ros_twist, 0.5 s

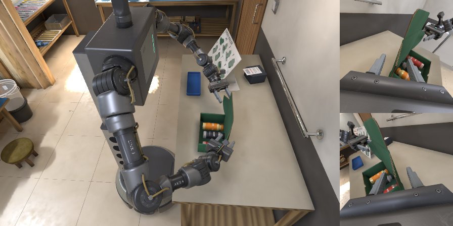R 507 -140 950, 42 85 -32, 89 -46 -5, 55. L 505 143 956, 46 -83 -31, -87 -50 4, 58. Base. Camera 368 -776 1821, -14 66 -74, 99 15 -5

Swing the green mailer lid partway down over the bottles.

right_twist: {linear: {x: 0.035, y: 0.082, z: 0.036}, angular: {x: 0.53, y: -0.16, z: 0.68}}
right_gripper: {position: 0.077}
left_twist: {linear: {x: 0.037, y: -0.082, z: 0.035}, angular: {x: -0.52, y: -0.17, z: -0.68}}
left_gripper: {position: 0.076}
cmd_vel: {linear: {x: 0.000, y: 0.000}, angular: {z: 0.000}}
